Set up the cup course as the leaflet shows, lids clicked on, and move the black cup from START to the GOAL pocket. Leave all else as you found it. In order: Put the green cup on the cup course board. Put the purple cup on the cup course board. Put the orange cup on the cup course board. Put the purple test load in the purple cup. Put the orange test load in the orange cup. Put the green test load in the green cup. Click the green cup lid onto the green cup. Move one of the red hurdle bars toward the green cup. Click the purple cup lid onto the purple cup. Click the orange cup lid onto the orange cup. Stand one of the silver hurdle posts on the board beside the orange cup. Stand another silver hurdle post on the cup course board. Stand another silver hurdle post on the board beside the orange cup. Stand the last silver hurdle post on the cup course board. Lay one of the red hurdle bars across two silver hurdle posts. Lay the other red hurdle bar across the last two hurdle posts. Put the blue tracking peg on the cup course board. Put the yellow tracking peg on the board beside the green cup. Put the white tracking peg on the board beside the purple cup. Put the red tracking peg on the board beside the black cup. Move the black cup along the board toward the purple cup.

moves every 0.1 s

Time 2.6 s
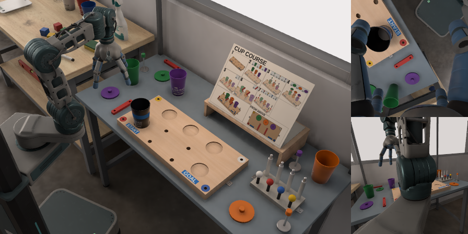C543 R434730566498600498418500557160t500407658i593500658m500593658r407500658e388673516

R531497465499513500500e495500504
R531497462499515500500e495500505
R530496458499517500500e496500506
R527495453500519500500e496500507
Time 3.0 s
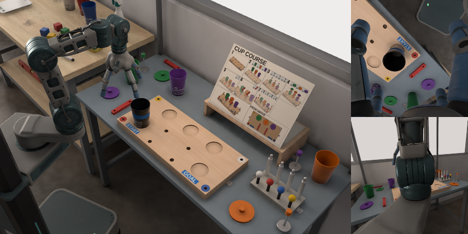C543 R447730549496600498433499574160t500407658i593500658m500593658r407500658e387673518

R524495449500520500500e497499507
R519494446500520499500e498500507
R514494443500521499500e499501507
R508493441500522499500e500501507
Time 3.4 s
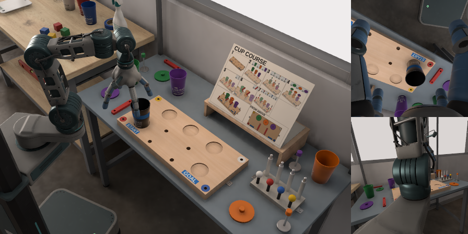C543 R455731525496600500458498591160t500407658i593500658m500593658r407500658e386672521

R502493441500522499500e501500507
R497493442499522499500e502500505
R491493443499522499500e503500504
R486493445499522499500e502500504
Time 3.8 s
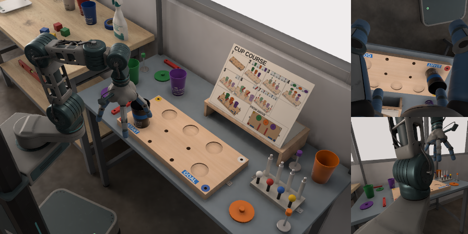C543 R453730501497600501489499599160t500407658i593500658m500593658r407500658e387673524

R482494449499522499500e502499504
R479494453499521499500e502500504
R477494457499519499500e502500503
R475494463499518499500e502500502
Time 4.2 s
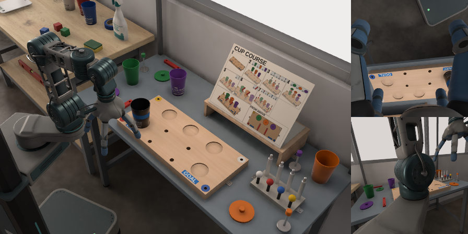C543 R444730481499600501518499598160t500407658i593500658m500593658r407500658e389672526

R475494468499516499500e502500502
R475494472499514500500e502500502
R477495478500512500500e502500501
R481496483500510500500e501500501
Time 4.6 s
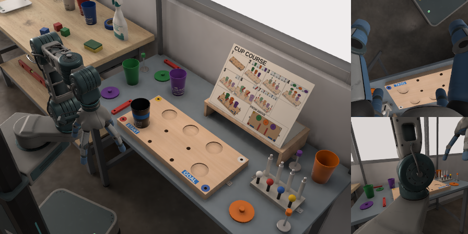C543 R433730470500600501537500593160t500407658i593500658m500593658r407500658e390672527

R484497487499508500500e501500501
R488497491499506500500
R493498495
R497499498500501500500
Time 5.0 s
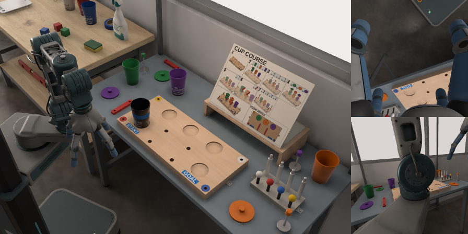C543 R429729467500600500544500590160t500407658i593500658m500593658r407500658e390672527

hold
hold
hold
hold
B506500500
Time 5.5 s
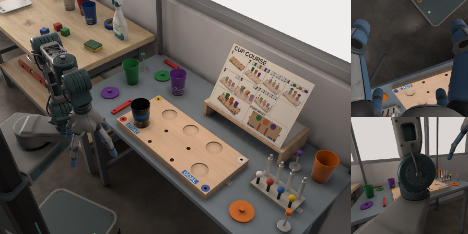C543 R429729467500600500544500590160t500407658i593500658m500593658r407500658e390672527

B518500500
B531500500
B543500500
B552500500
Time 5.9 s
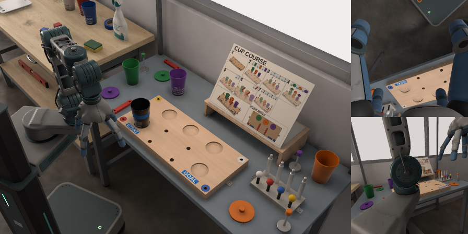C543 R436729481500600500544500590160t500407658i593500658m500593658r407500658e396672539

B557500500
B558500500
B555500500
B549500500
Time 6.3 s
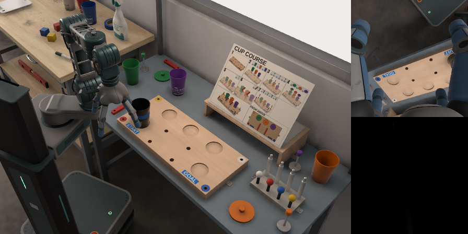C543 R447729504500600500544500590160t500407658i593500658m500593658r407500658e407672561

B539500500
B527500500
B513500500
B502500502
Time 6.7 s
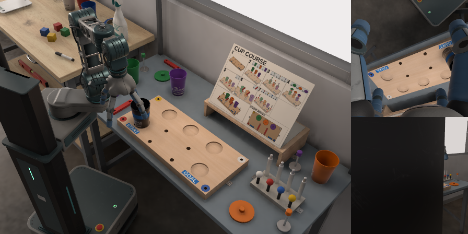C543 R452729513500600500544500590160t500407658i593500658m500593658r407500658e413672573

B498500508
B499500515
B499500522
B498500528
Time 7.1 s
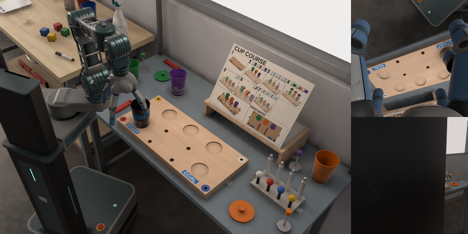C543 R453729516500600500539500592160t500407658i593500658m500593658r407500658e412672574

B498500534
B498500539
R501500502 B498500544
B497500550
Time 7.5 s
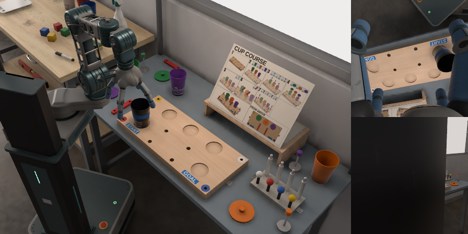C543 R457729527500600500527500596160t500407658i593500658m500593658r407500658e409672578

B497500555
B497500560
B497500564
B496500568
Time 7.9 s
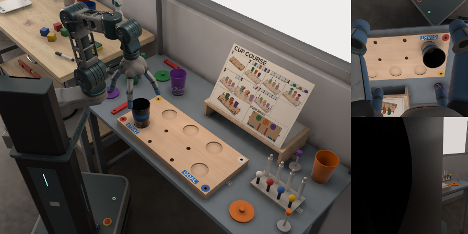C543 R460729543500600500508500600160t500407658i593500658m500593658r407500658e403672584

B496500571
B496500574
B496500577
B496500580
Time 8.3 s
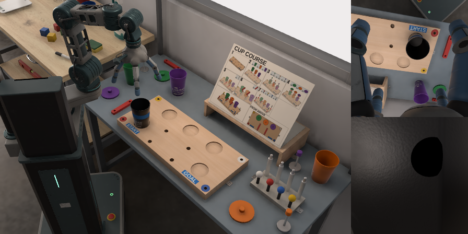C543 R460729563500600500485500599160t500407658i593500658m500593658r407500658e395672589

B496500582
B496500583
B496500583
B495500584
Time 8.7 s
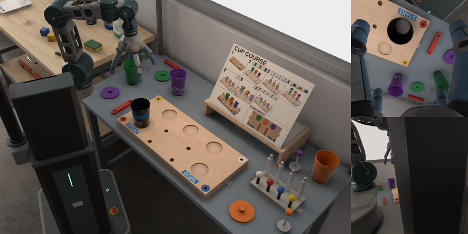C543 R454729584500600500460500592160t500407658i593500658m500593658r407500658e385672594

B495500583
R500500500 B496500583
B496500581
B496500579
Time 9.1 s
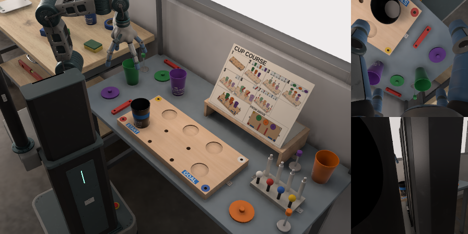C543 R445729602500600500440500580160t500407658i593500658m500593658r407500658e375672594

R501500498 B498500587
B497500578
B496500571
B496500567
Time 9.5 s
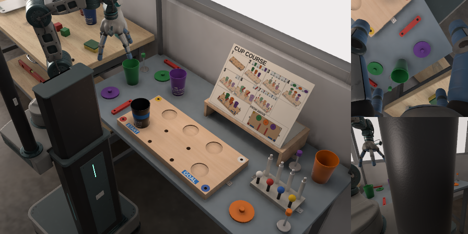C543 R430729617500600500423500563160t500407658i593500658m500593658r407500658e364673593

B496500562
B496500558
B496500553
R501500499 B497500547
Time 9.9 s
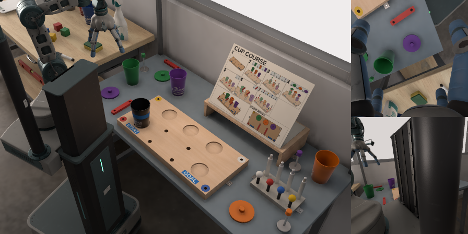C543 R418729626500600500413500549160t500407658i593500658m500593658r407500658e357673591

B498500541
B498500536
B498500531
B499500524
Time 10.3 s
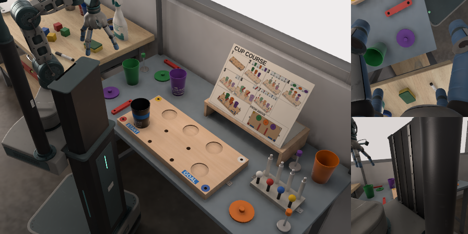C543 R410729630500600500408500539160t500407658i593500658m500593658r407500658e352673588

B499500517
R501500500 B499500511
hold
B495500496
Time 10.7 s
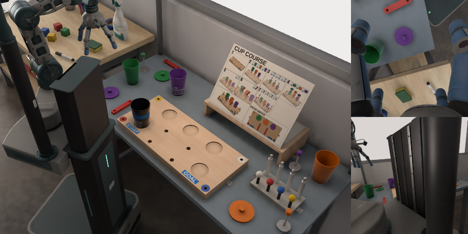C543 R408729631500600500407500537160t500407658i593500658m500593658r407500658e351672588

R499500500 B485500484
B472501471
B460501459
R503500499500501500500 B451502452
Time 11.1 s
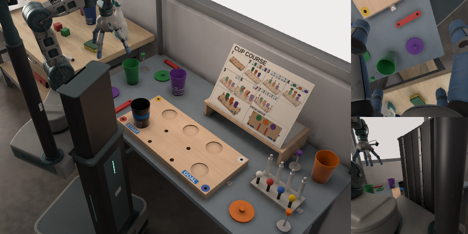C543 R430729621500600500411500546160t500407658i593500658m500593658r407500658e365673584

B445503445
B441503440
B439503439
B440503440
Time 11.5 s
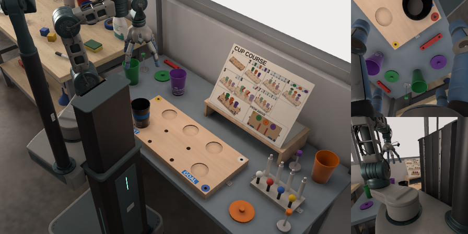C543 R467729597500600500422500562160t500407658i593500658m500593658r407500658e396672573

B444503444
B451503451
B460502460
R498500501 B471501473
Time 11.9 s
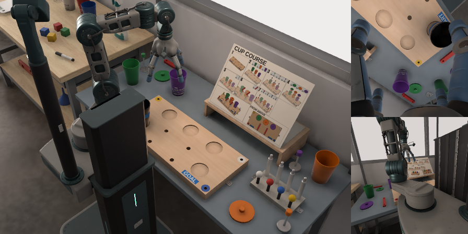C543 R492729573500600500432500573160t500407658i593500658m500593658r407500658e420672559

B484501485
hold
hold
hold
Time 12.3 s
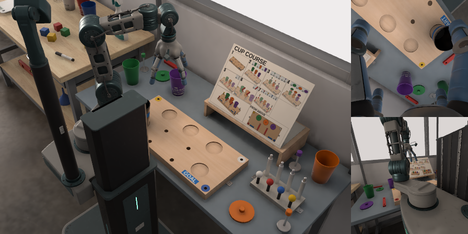C543 R494729571500600500433500574160t500407658i593500658m500593658r407500658e424672556

R500500500
R500500500
hold
hold
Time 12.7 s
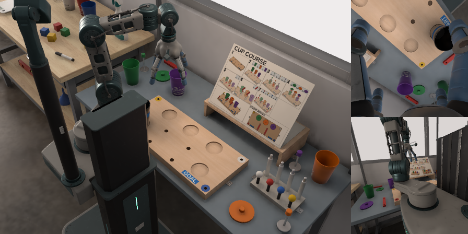C543 R494729571500600500433500574160t500407658i593500658m500593658r407500658e424673556

R495505509500498500500t500503500i497500500m500497500r503500500 B500500500
R488510520500497500500t500512500i488500500m500488500r512500500
R480515533500495500500t500512500
R476519540500494500500t500511500i489500500m500489500r511500500
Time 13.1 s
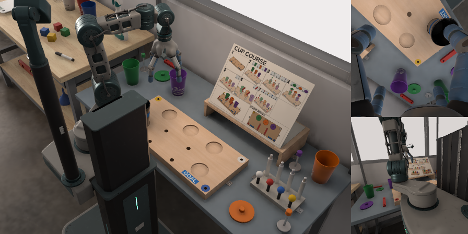C543 R488734581500600500429500570145t500418658i583500658m500583658r417500658e421672557

R474522544500493500500t500511499i490500499m500490499r510500499
R474522545500493500500t500511500i489500500m500489500r511500500
R474522545501492500500t500511500i489500500m500489500r511500500
R474522545501492500500t500505500i489500500m500488500r511500500
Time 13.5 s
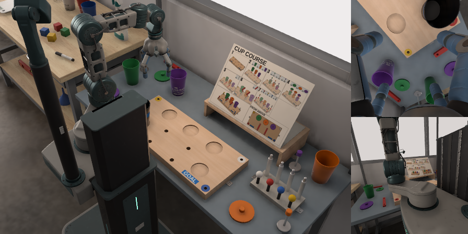C543 R478743600500600500422500562120t500431658i571500658m500571658r429500658e418672559

R474521545501493500500t500505500i496500500m500496500r504500500
R474522545501493500500t500505500i496500500m500496500r504500500
R474522545501492500500t500503500i497500500m500497500r503500500
R474522545501492500500t500509500i485500500m500485500r515500500
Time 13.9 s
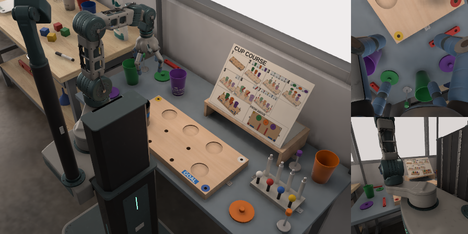C543 R467753619500600499415500553110t500436658i565500658m500565658r435500658e420672566

R474521545501493500500t500503500i496500500m500496500r504500500
R474522545501493500500t500509499i487500499m500487499r513500499
R474522545501493500500t500496500i505500500m500506500r495500500
R475522545501493500500t500496500
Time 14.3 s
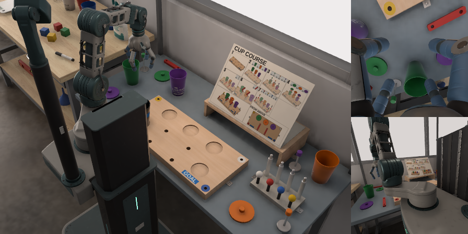C543 R456762638500600499410500544098t500440657i557500658m500558658r443500658e421675578

R475521546501493500500i508500500m500508500r492500500
R475521546501493500500
R475522545501493500500
R476521542502493500500
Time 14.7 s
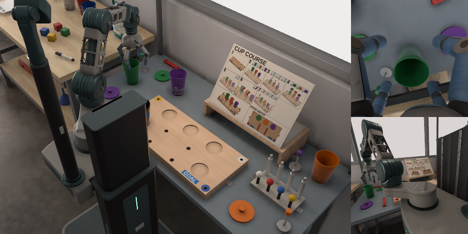C543 R445772657500600499406500535107t500437657i563500658m500563658r437500658e422681593

R481516533502494500500
R488510523501496500500
R495505512501498500500
hold
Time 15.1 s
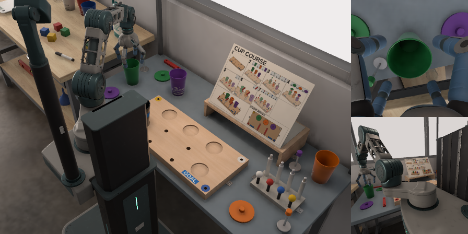C543 R440776666500600499404500530107t500437657i563500658m500563658r436500658e421687601

hold
hold
hold
R500508500t500505500i495500500m500495500r505500500
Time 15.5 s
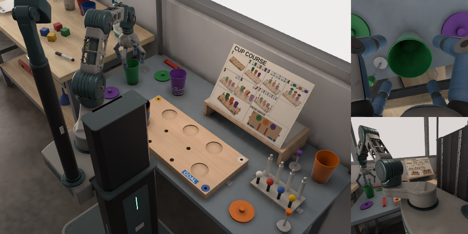C543 R440776666500600500404500530107t500437657i563500658m500563658r437500658e421686601

R500517500
R500521500t500501500i499500500m500499500r501500500
R500519500t500504500i494500500m500494500r506500500
R500515500t500505500i495500500m500495500r505500500
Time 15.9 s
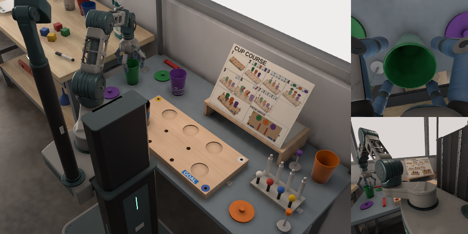C543 R440784666500600500405500530098t500442658i559500658m500558658r441500658e422688603

R500511500t500512500i488500500m500488500r512500500
R500506500t500503500i496500500m500496500r504500500
Rt500508499i486500498m500486498r514500498
Rt500501500i498500500m500498500r502500500
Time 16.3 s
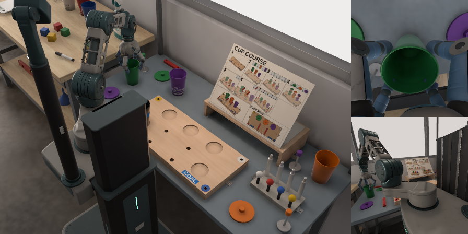C543 R440786666500600500405500530082t500449657i551500657m500551657r450500657e422689604

Rt500508499i490500498m500490498r510500498
Rt500513497i482500496m500482496r518500496
R500493500t500516496i476500494m500476494r523500494
R500482500
R500468500t500514497
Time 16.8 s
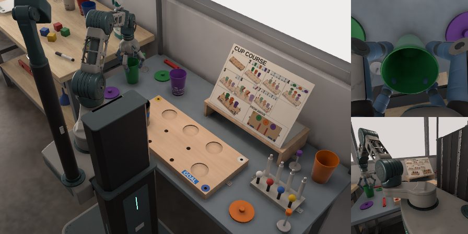C543 R440783666500600500405500530080t500451657i550500657m500550657r451500657e422688603

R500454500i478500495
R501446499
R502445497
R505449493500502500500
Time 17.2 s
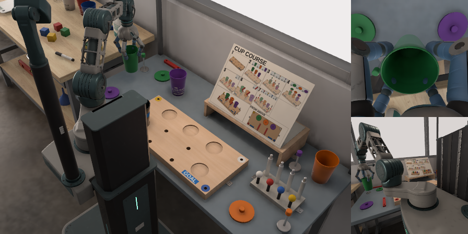C543 R441762665500600501405500530080t500451657i550500657m500550657r451500657e421684597

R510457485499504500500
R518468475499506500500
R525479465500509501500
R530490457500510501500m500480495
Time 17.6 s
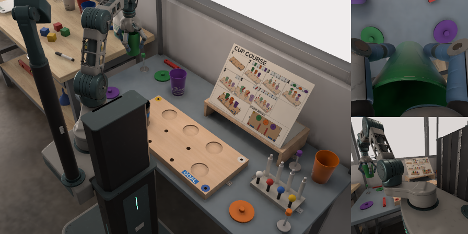C543 R447748656500600501408500538070t500455656i545500657m500544656r456500656e422678588

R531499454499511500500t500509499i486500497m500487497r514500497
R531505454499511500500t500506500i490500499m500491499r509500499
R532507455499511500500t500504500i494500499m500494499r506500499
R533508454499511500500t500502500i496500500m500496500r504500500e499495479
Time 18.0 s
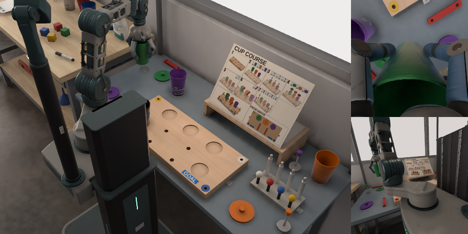C543 R460749636500600501415499552071t500455657i545500657m500545657r455500657e423674575

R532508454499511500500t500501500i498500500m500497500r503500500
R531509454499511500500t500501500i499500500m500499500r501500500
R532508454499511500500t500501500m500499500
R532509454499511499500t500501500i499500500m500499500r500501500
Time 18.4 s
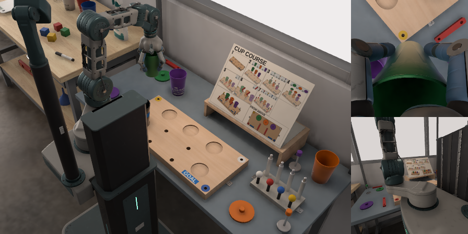C543 R474753616499600501424499565073t500454657i546500657m500546657r454500657e423673567

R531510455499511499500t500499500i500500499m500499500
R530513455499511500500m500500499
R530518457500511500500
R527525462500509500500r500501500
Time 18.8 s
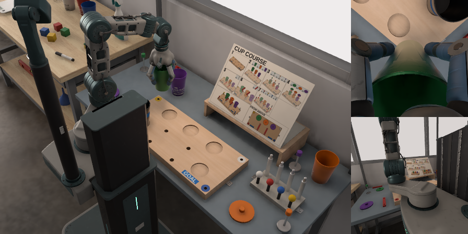C543 R487758597499600501436499577075t500453657i547500657m500547657r453500657e427672563

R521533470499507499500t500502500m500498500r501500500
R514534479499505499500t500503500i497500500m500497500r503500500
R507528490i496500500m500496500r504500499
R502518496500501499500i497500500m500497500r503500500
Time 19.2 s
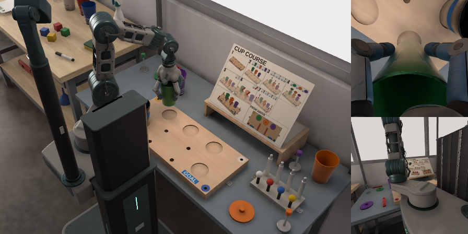C543 R493772587500600500442499581074t500454658i546500657m500547657r454500657e434673564

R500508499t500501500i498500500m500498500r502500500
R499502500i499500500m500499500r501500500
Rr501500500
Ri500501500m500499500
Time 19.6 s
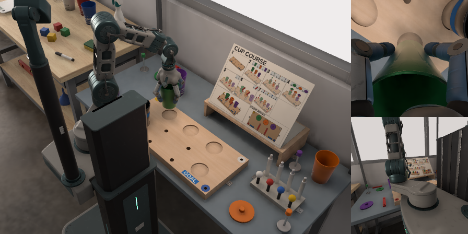C543 R493774587500600500442500582074t500454658i547500657m500547657r453500658e435673564

R500500501t500500499m499500500r500501500
R500504501
R499509501
R499511500
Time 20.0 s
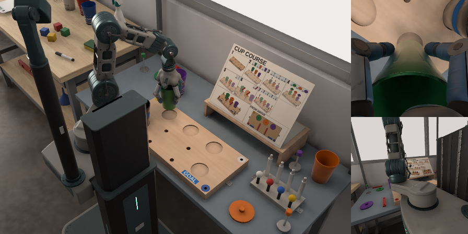C543 R493776588500600500442500581075t500453657i547500657m500547657r453500658e436673564

R499510500t500502500i498500499m500497499r503500499
Rt500503500i497501499m500496499r504501499
R500502500i496501499
Ri497500500m500497500
Rt500501500i498500500m500498500r502500500
Ri499500500m500499500r501500500
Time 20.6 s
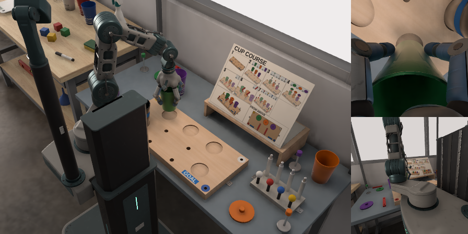C543 R493779587500600500442500582074t500454657i547500657m500547657r453500657e437673565

Rm500499500
Rt500501500i500500499m500499500r501500500
Rt500498500i502500500m500502500r498500500
Rt500496500i504500500m500504500r496500500
Rt500488500i511500501m500511500r489500500
Rt500487500i512500500m500513500r487500500
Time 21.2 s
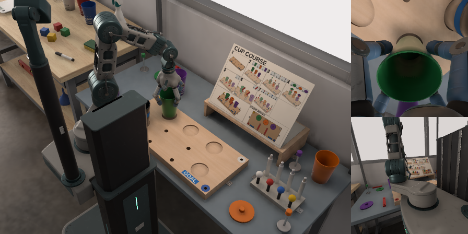C543 R493779587500600500442500582088t500446657i553500657m500553657r447500658e437673565

Ri509500500m500510500r490500500
Rt500496500i505500500m500505500
hold
hold
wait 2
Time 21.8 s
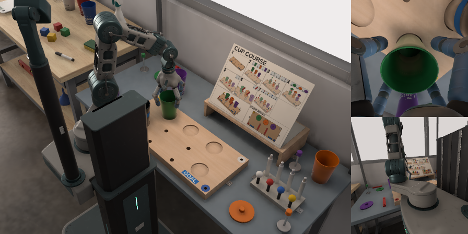C543 R493779587500600500442500582101t500440657i560500657m500560657r440500657e437673565

R500489500
R500477501t500497500i503500500m500503500r497500500
R501467505
R502464511i503500500m500503500r497500500
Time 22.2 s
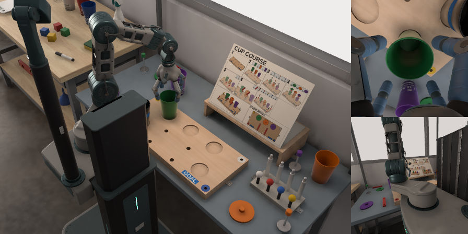C543 R493768589501600500442500582106t500437657i562500657m500562657r438500657e433673563

R504469521500499501500
R505479531500498501500
R507492541500497501500
R509503548500496500500
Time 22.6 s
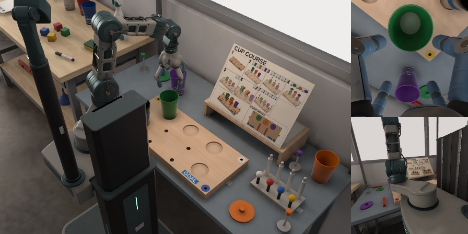C543 R496761603500600500440500580107t500437657i563500657m500563657r437500657e436673567

R509512551500496500500
R509517551500497500500
R508519550501497500500
R508520549501496500500
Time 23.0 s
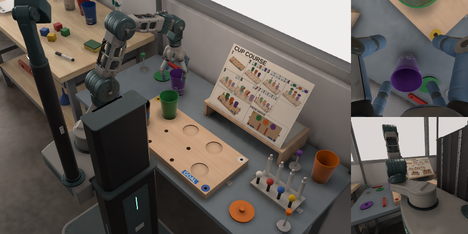C543 R500768624499600499436500577107t500437657i563500657m500563657r437500657e447679579

R509519548501496499500
R509519545501497499500
R506515535501498499500
R504510524501498500500
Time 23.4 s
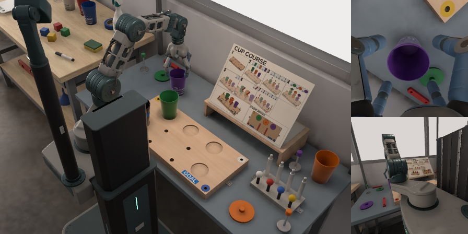C543 R503775641500600499433501574107t500437657i563500657m500563657r437500657e455688591

R502504512
hold
R500500500
hold
